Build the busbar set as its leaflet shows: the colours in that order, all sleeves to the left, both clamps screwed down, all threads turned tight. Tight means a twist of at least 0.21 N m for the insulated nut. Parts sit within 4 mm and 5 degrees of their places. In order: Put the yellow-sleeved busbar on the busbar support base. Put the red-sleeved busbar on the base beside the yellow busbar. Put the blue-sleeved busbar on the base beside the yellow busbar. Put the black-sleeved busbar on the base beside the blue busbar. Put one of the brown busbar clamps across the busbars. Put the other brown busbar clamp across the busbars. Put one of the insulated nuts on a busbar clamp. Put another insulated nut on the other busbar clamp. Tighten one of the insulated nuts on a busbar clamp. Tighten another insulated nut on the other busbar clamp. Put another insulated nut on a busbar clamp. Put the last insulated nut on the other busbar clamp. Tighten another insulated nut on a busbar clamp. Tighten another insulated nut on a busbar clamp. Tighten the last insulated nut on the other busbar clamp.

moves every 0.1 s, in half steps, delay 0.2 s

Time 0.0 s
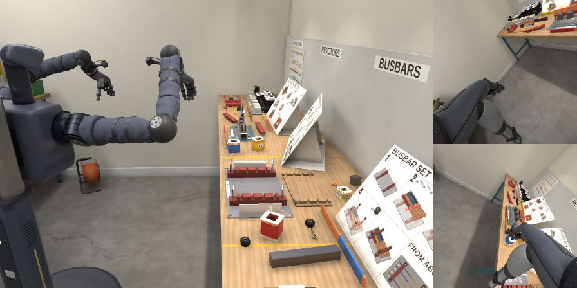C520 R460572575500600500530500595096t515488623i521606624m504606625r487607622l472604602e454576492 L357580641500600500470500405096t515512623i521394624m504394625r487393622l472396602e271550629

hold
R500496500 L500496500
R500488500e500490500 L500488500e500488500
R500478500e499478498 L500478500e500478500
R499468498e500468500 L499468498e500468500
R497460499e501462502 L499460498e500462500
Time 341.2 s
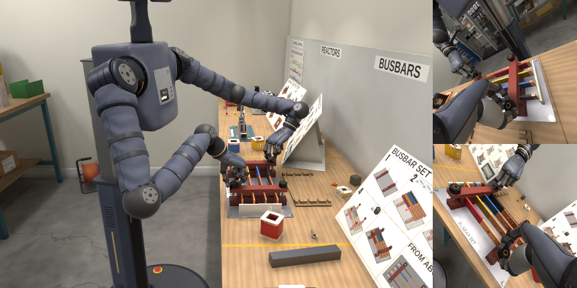C520 R511627499499600501593501536023t507527623i525558624m505571626r490543555l478542551e451599421 L557627552500600499590500544019t531470623i525430626m503443623r490457556l478458551e520573607

R491432462500496500500t506485501i499522501m501512499r500498507l500499504 L506452523489472505500t488517501i499490499m503478501r500501504l501502505
R486426432500492500500t503493500i499511500m501504499r500500504l500499502 L509466542480450509500t492509501i500496500m503490501l500500503e464488568
R479428408500488500500t501499501m501497500r500500502l500500502 L500480553473438511500t496502500m502499501r500500502l500499503e440490589
R474434397498486501500t501501500r500500502l500500502 L483486557472432509500t498500500l500500503
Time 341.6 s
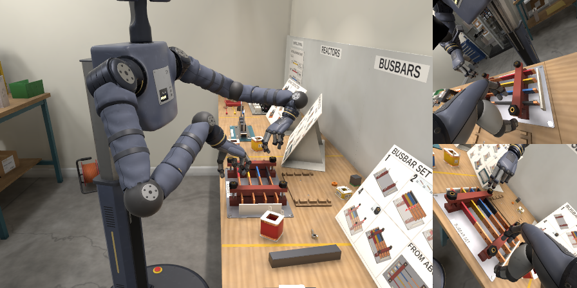C520 R510613490500600501592500538060t514510624i524583625m506586625r490541562l478540555e452592413 L557617557497600491579508560058t518489624i524416625m505416625r490459561l478460556e516569617

R472440398498486501500 L459482564477432508500r500500502l500500502
R476446408500488500500r500500502l500500502 L438472569481434508500t499500500r500500502
R484460434500492500500r500500502l501500501 L430464561491442508500r500500502l501501501
R490476461501496502500l501500501 L430460554500452507500r500500502l501501501
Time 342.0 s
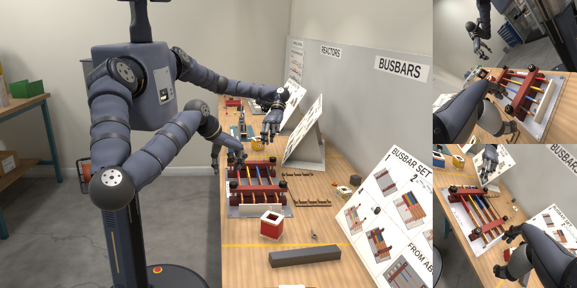C520 R505599468500600500588500547057t515511624i524583625m507583625r490541564l478540558e439573393 L549612570501596473539525589057t516489624i524417626m506417625r490459563l478460558e494562641

R497486473501496502500r500499501 L444456550510456508500
R499494484l500499501 L471446546524452510500r500501501
L495444539534454511500e471368500
L513456527531464510500r500501501
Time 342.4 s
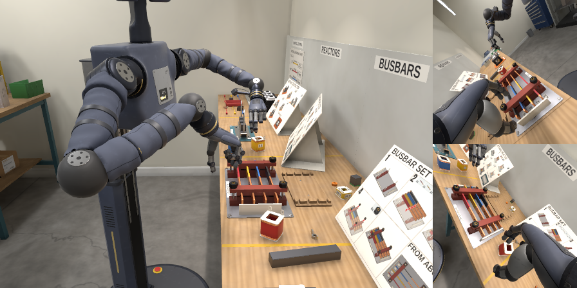C520 R503595462500600500587500550057t515511624i524583625m507583625r490540566l479540558e433565389 L537604580504598479508521597057t515489624i524417626m506417625r490459565l479461559e481536653

L520472515522476507500
L514488510512488504500
hold
hold
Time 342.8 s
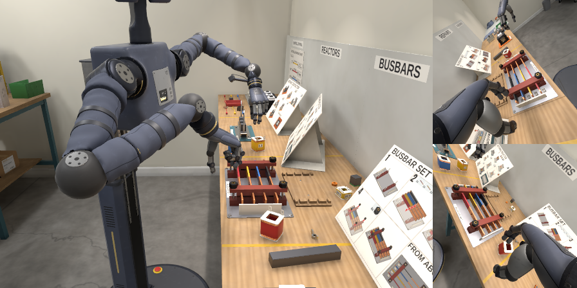C520 R503595462499600500587500550057t515511624i524583625m507583625r490540566l478539559e433565389 L540595586500600500483500598057t515489624i524417626m506417625r490460566l479461559e479517652

hold
L500498500
hold
hold
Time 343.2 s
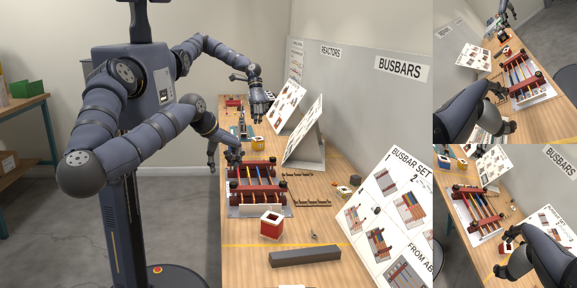C520 R503595462499600500587500550057t515511624i524583625m507583625r490540566l478539559e433565389 L540595586500600500483500598057t515489624i524417626m506417625r490460566l479461559e479517652

R500500500
hold
hold
hold
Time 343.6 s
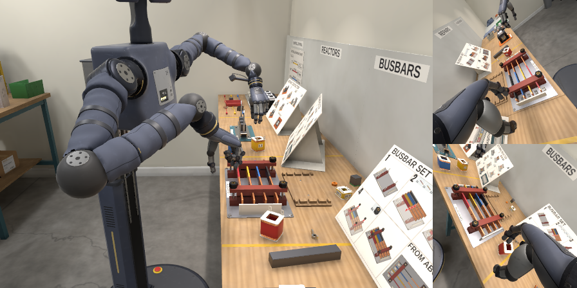C520 R503595462499600500587501550057t515511624i524583625m507583625r490540566l478539559e433565389 L540595587500600500483500598057t515489624i524417626m506417625r490460566l479461559e479517652

hold
hold
hold
hold
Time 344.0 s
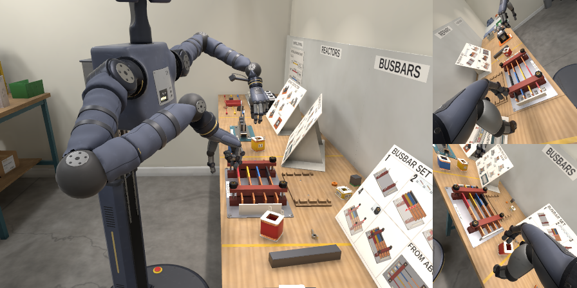C520 R503595462499600500587500550057t515511624i524583625m507583625r490540566l478539559e433565389 L540595586500600500483500598057t515489624i524417626m506417625r490460566l479461559e479517652

done
